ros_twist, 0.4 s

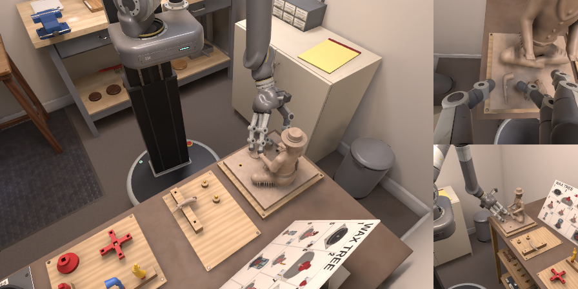R 475 295 70, 59 2 -81, 9 -100 3, 44, tips 0 -34 176, 30 99 175, 0 33 178, -30 95 176. Camera 950 -168 774, -58 28 -76, 44 90 -1

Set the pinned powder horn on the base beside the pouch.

twist: {linear: {x: 0.000, y: 0.001, z: 0.000}, angular: {x: 0.00, y: 0.00, z: -0.02}}
gripper: {position: 0.148}
thumb: {thumb_x: 0.000, thumb_y: -0.133, thumb_z: 0.002}
index: {index_x: 0.000, index_y: 0.049, index_z: -0.032}
middle: {middle_x: 0.000, middle_y: 0.130, middle_z: 0.002}
ring: {ring_x: 0.000, ring_y: 0.058, ring_z: -0.035}
